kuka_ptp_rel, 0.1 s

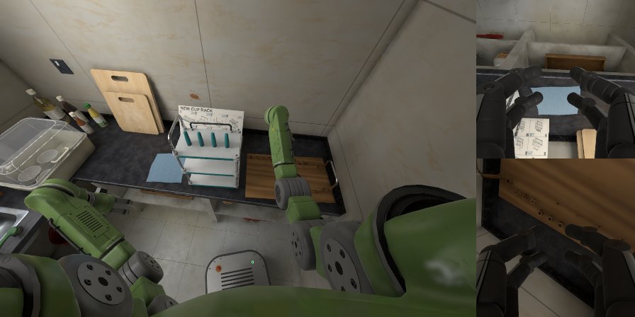R joints 5 16 37 56 113 126 23, 605 -331 242, 7 -39 -92, -19 90 -39, 22, tips 19 -19 147, 18 19 147, -18 19 146, -18 -19 147. L joints 44 -28 72 71 140 136 -16, 399 438 244, 22 -6 -97, 26 96 0, 32, tips 18 24 146, 18 -24 147, -18 -24 146, -18 24 146. Torso joints 836. Base. Camera 110 3 895, 57 -10 -82, -16 -99 1

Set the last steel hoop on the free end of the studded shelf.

R: PTP_REL {A1 -0.74, A2 0.27, A3 -0.03, A4 -0.33, A5 -0.62, A6 0.32, A7 0.38}
R: GRIP(22.2)
L: PTP_REL {A1 0.55, A2 1.36, A3 -0.67, A4 -1.24, A5 0.47, A6 -0.33, A7 -0.26}
SET_base({forward -6.9, left -21.1, turn_left -0.80})
